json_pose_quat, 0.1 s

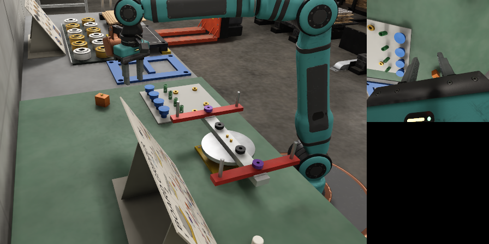R 712 -235 174, 0 0 -100, 91 42 0, 45. Base. Camera 942 716 632, -34 -77 -54, -92 38 4
{"arm": {"position": [0.712, -0.235, 0.174], "rotation": [0.002, -0.539, -0.843, -0.001], "gripper": 0.045}, "base": [0.000, 0.000, 0.000]}

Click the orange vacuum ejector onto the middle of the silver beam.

{"arm": {"position": [0.744, -0.304, 0.173], "rotation": [0.001, -0.482, -0.876, 0.001]}}
